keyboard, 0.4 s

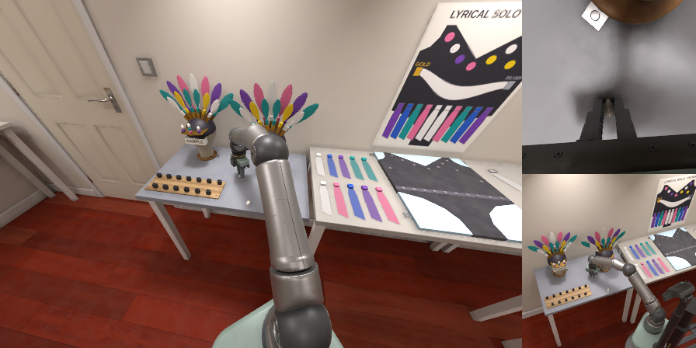R -105 594 705, 0 100 0, 56 0 -83, 14. Base. Head -27 40. Camera 611, 0 64 77, 100 0 0

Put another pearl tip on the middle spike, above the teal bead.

> d5 r68 s7 i4 e2 l10 x14
